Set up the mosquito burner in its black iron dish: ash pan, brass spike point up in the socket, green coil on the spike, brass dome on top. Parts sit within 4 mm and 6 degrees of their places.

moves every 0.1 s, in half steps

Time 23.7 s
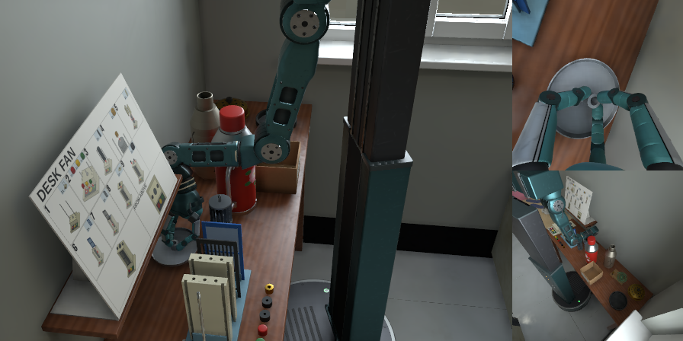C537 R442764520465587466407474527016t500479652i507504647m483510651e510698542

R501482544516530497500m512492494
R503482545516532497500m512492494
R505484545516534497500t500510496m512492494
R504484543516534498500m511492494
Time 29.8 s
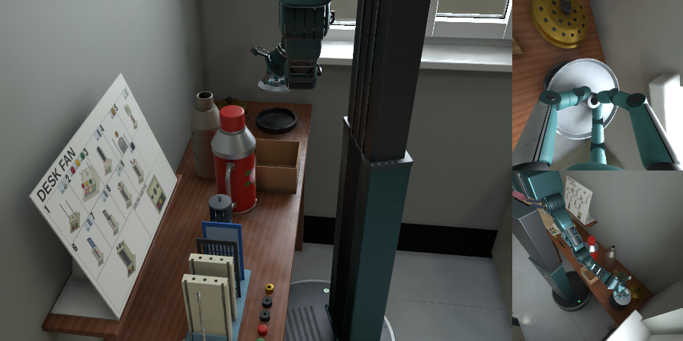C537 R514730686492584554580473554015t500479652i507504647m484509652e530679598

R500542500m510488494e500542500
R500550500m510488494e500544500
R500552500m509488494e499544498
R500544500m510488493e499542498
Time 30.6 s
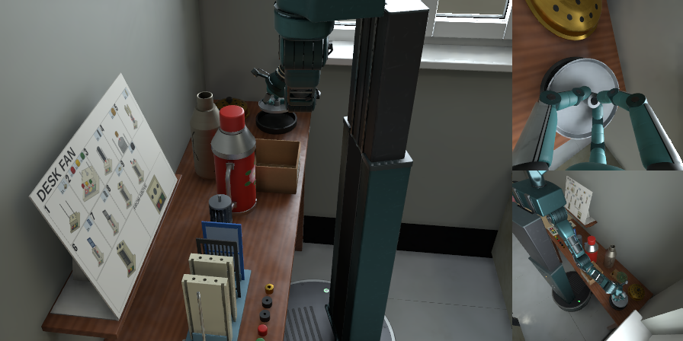C537 R514750686492584554580473554015t500479652i507504647m484509652e530698598

R500534500m509488494e500542500
R502524499m509488494e500538500
Rm509488494
Rm509488494
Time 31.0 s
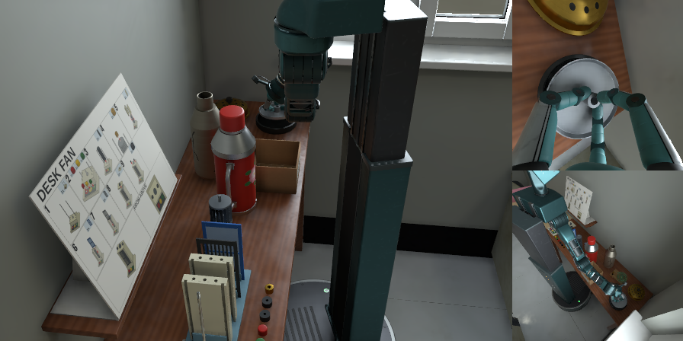C537 R514755686492584554580473554015t500479652i507504647m484509652e530705598

Rm509488494
Rm509488494
Rm509488494
R497502499m509488494
R497506497504500499500m509488494
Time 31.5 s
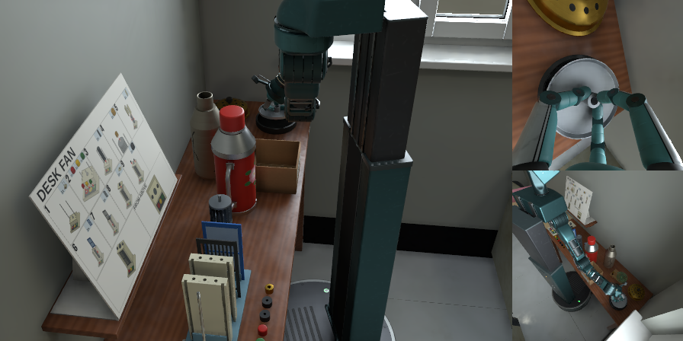C537 R514755686492584554580473554015t500479652i507504647m484509652e530705598

R496512495508500499500m509488494
R497518497510500499500m509488494
R497524497510500499500m509488494
R499526498508500499500m509488494
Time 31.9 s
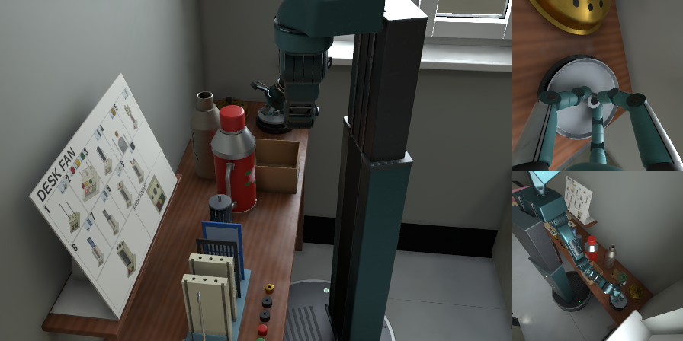C537 R514760685493580560580468551015t500479652i507504647m484509652e530709594

R499526498504500501500m509488494
R500524500m509488494
R500524500m509488494
R502520499m509488494
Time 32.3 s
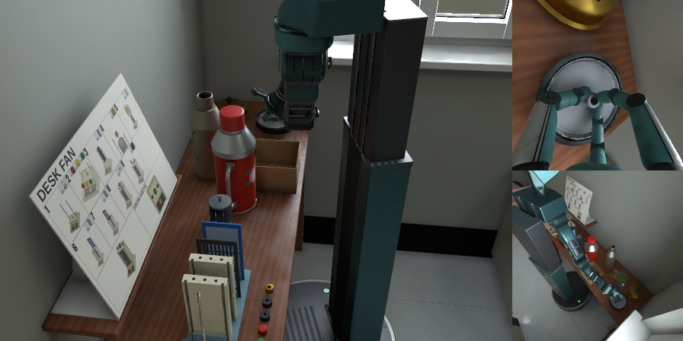C537 R514765685493579561580468551015t500479652i507504647m484509652e530709593

R502516499m509488494
Rm509488494
Ri500499499m509488494
Ri500499499m509488493
Ri500499499m509488493
Rt500507497i500499500m507492496
Rt500502499m502497499
Rt500499500i501500500m499500500
Rt500499500i502501500m499501500
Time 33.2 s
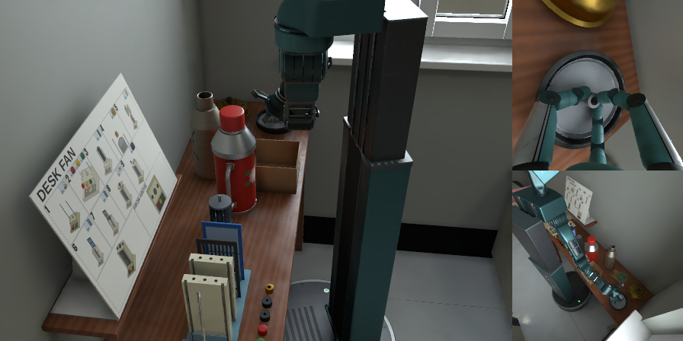C537 R514766685493579561580468551017t500478652i507504647m482510652e530709593

Rt500498500i503502501m499501500
Rt500498500i503502501m498501500
Rt500493500i509505502m494503500
Rt500492500i512507503
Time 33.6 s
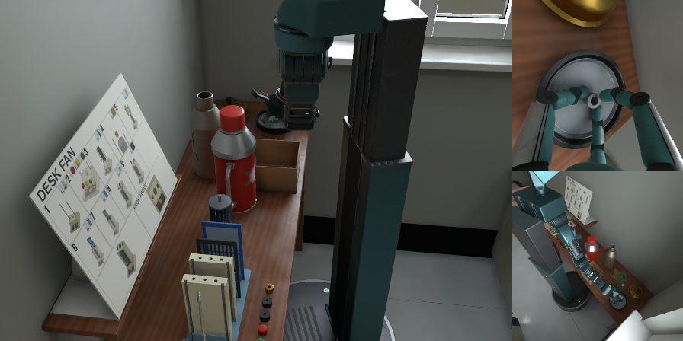C537 R514766685493579561580468551027t500475651i513507648m479512652e530709593

Rt500491501i512507504
Rt500492501i509505503
R497500499i505503502m499501500
R498486494t500494502i503502501
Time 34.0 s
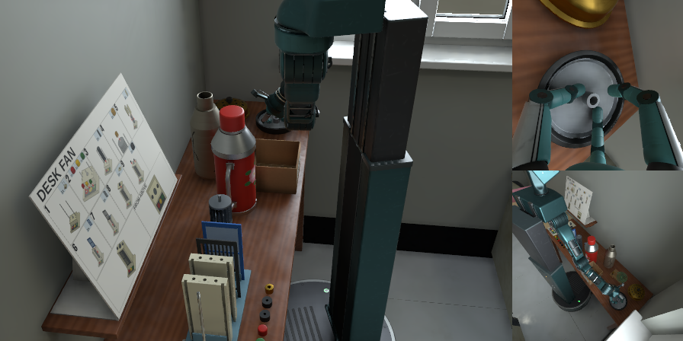C537 R514766685493579561580468551041t500468652i523513652m476514652e530709593

R500472487500500500500t500499501i499499501m502499500
R498462484501502504500t500504500i497498500m503498500
R495462479501504508500t500505500i497498501
R487468475499506515500t500505500
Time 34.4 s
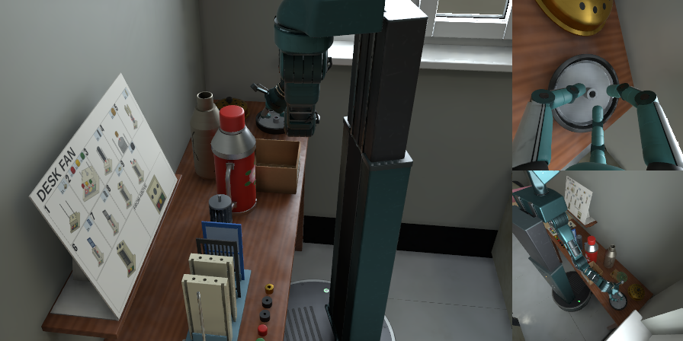C537 R513758681491579561582472549036t500471652i521512653m478513652e530712589

R479478471497508522500t500505500
R472484468495510529500t500501500i498499499m501499500
R468486463494512532500t500505498i494496497m507496498
R465484461492512532500t500502500i500500499m501500500
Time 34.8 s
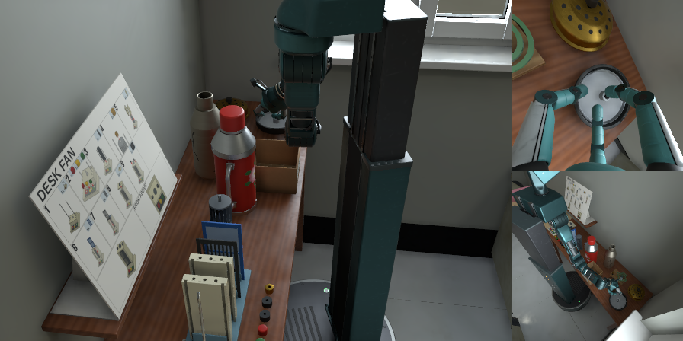C537 R506754673479578559590492543028t500475652i518510651m482511651e530716582

R465482459490512531500t500503499i498499499m502499499
R466480459485512531500t500500501i503502501m497502501
R466480459483512529500
R467482461482512527500
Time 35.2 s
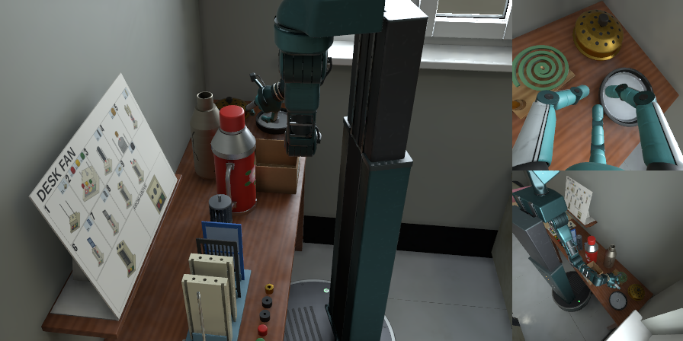C537 R498750664466578553593517533030t500476652i520511652m480512652e530720575

R465484459480512526500
R465482459479512524500
R465482461476512523500
R463482462474512522500
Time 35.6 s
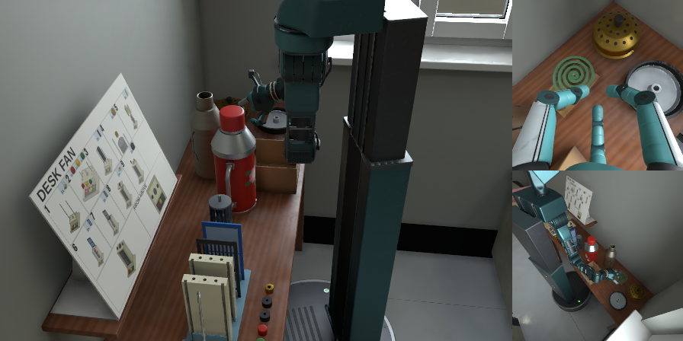C537 R490746655457579543590539520031t500476652i520512652m479512652e529722570

R461482463472514518500
R461486463471514514500
R463494462470512512500
R469506460470512511500
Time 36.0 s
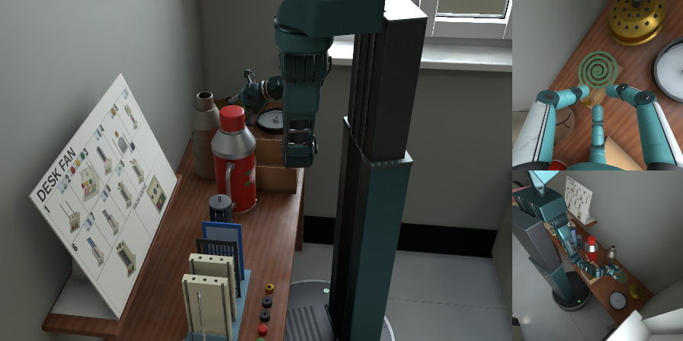C537 R482744646452582529586550501031t500476652i520512652m479512652e527723567

R477518459469512509500
R486528460470512504500
R492530465473510501500
R497526473479508501500
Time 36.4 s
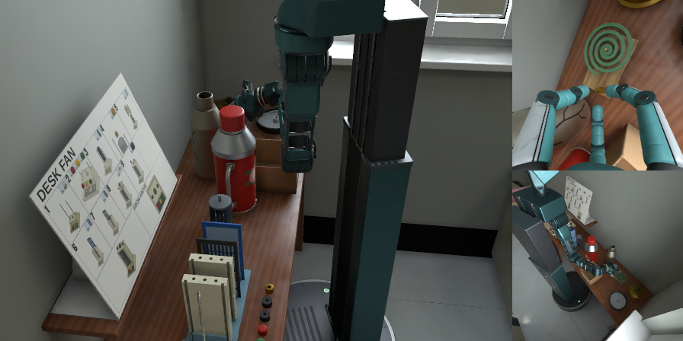C537 R479749637451586515584551483031t500476652i520512652m479512652e527724562

R500518483485506501500
R501508491
hold
hold
R500502500
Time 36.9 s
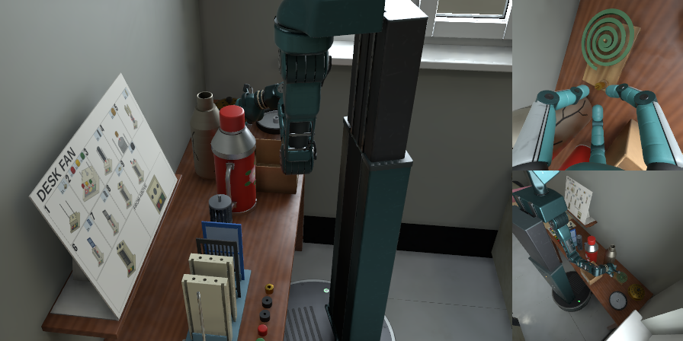C537 R479751636451586512584550479031t500476652i520512652m479512652e527725561

R494510502
R486520503499500498500
R480528503
R480532503
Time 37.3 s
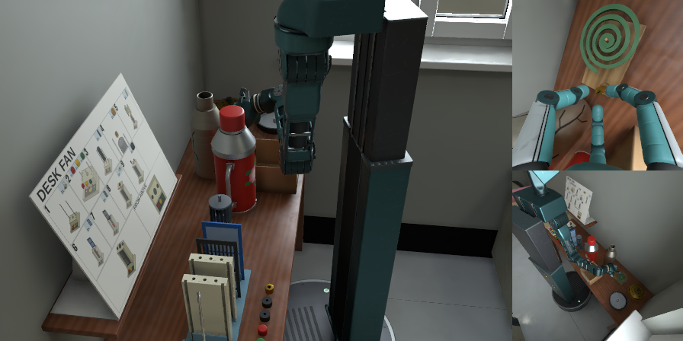C537 R476756636452587512584549478031t500476652i520512652m479512652e526725561

R482530504
R486526503
R489520504
R492516503
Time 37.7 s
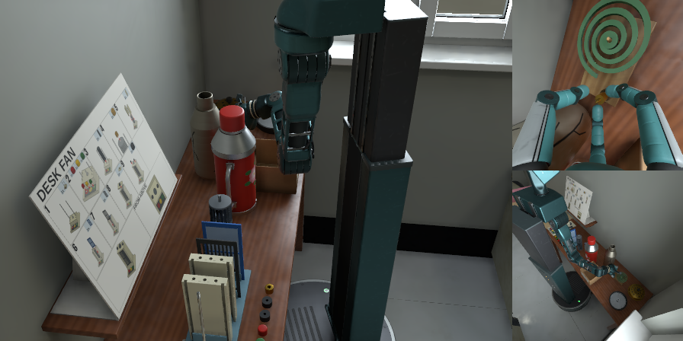C537 R473761637452587512584549478031t500476652i520512652m479512652e525724561

R496508501
hold
hold
Rt500505500i496498500m504497500
Ri492495500m508495500
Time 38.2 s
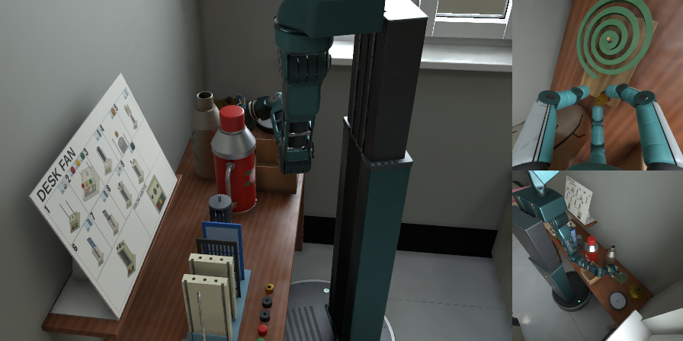C537 R473762637452587512584550478027t500478653i519511652m481511652e525724561

Rt500505500i495497500m504498500
Rt500505500i496498500m504497500
Rt500505500i500500501m501500500
Rt500503499i495497498m505497498
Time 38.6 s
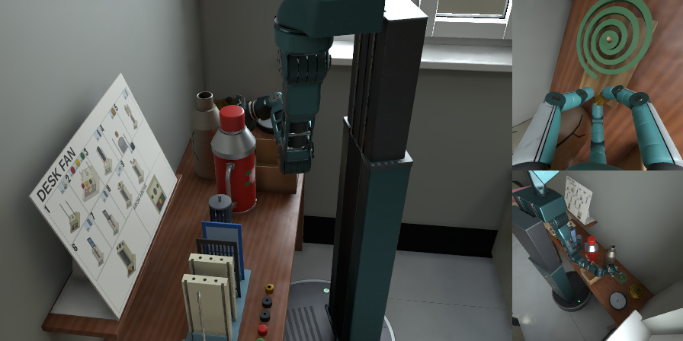C537 R473762637452587512584550478017t500485652i515509653m485509653e525724561

Rt500506496i489494494m512493494
Rt500510493i483490489m517490489
Rt500509495m517490490
Rt500507496i483490489m518490489
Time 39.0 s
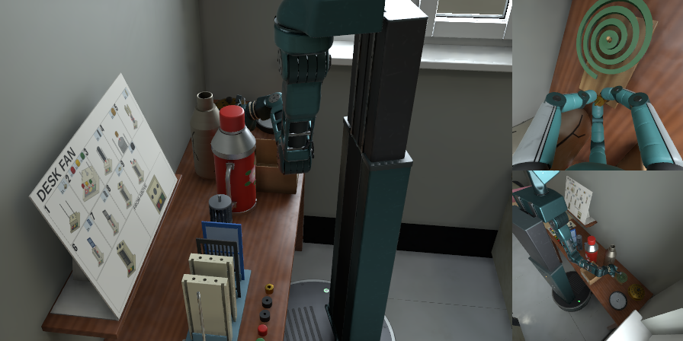C537 R473762637452587512584550478011t500489649i513508651m487508652e525724561

Rt500506497
hold
hold
R498488501
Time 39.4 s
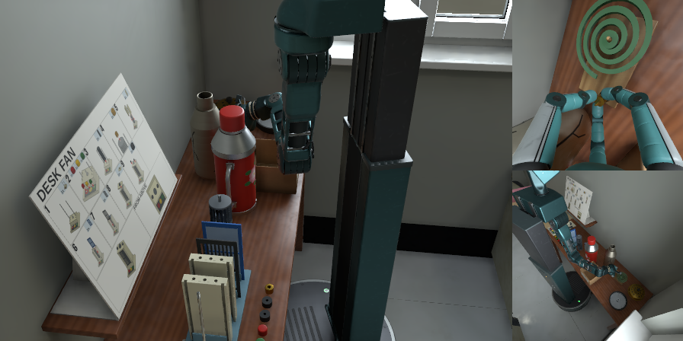C537 R473762637452587512584550478011t500490649i513508651m487508652e525724561

R500474500
R500466500
R503464503
R515462514500504500500i482491489
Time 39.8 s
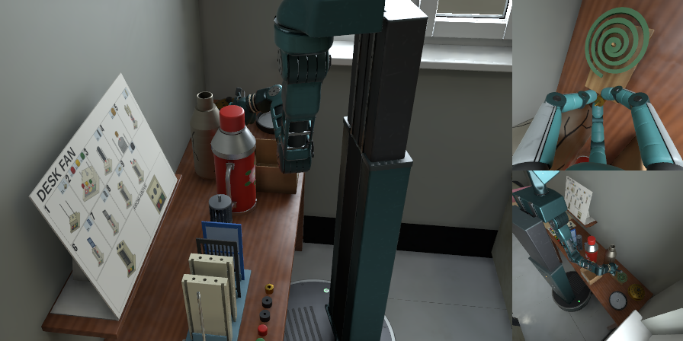C537 R473754638452587512584550478011t500490649i513508651m487508652e525724562

R533462529500512500500i482491489
R550472546500520500500i482491489m518491489
R560484562500524500500i482491489m518491489
R562494574500528500500i482491489m518491489
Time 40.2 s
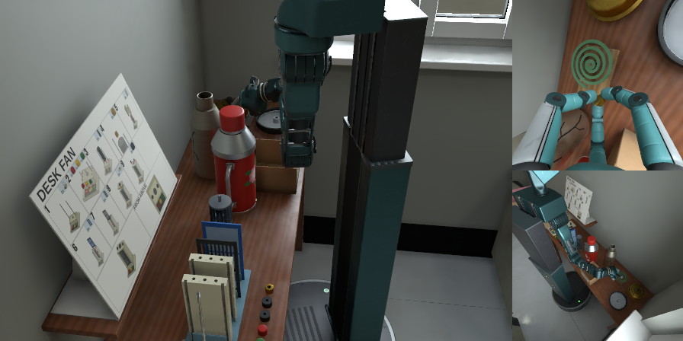C537 R484749649454587520580550465011t500490649i513508651m487508652e527723567

R562502580500530500500i482491489m518491489
R561504578500530500500t500505497i482491489m518491489
R563504577502528499500i482491489m518491489
R564508575502528499500t500505498i482491489m518491489
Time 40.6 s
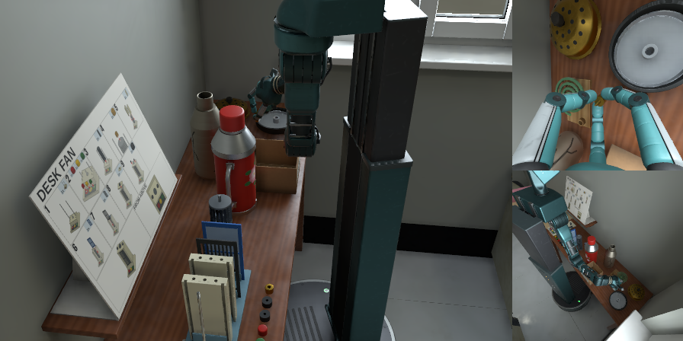C537 R498750667459587529570550449011t500489649i513508651m487508651e530720575

R564510573501528497500i482491489m518491489
R558512569499526498500i482491489m519491489
R551512561500524500500i482491489m519491489
R541512545502518499500i482491489m519491489
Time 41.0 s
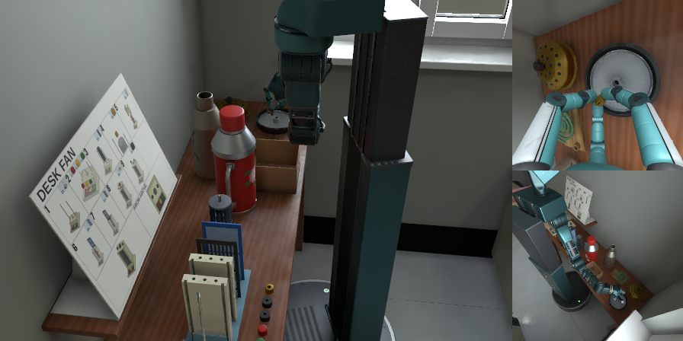C537 R511753681466587536559550436011t500489649i513508651m487508651e533715584

R528508531502512499500i482491489m519491489
R514504516i482491489m519491489
Ri482491489m519491489
Ri482492489m519491489
Ri481492489m519491489
